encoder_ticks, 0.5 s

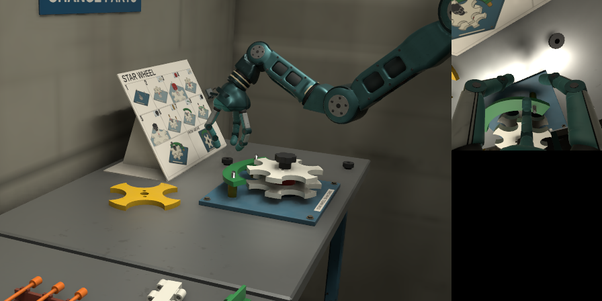R joints -14 41 76 29 -88 138, 597 182 90, 0 0 -100, -46 -89 0, 49, tips 0 -34 152, 28 16 152, -28 16 152. Torso joints 685. Base. Camera -541 1213 485, 72 -64 -26, -66 -75 5
1891,2513,2911,2379,1044,3617,49,0,-34,152,28,16,152,-28,16,152,685,0,0,2048

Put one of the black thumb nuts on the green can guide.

1951,2584,2712,2301,1231,3699,52,0,-34,152,30,17,152,-29,17,152,685,0,0,2048
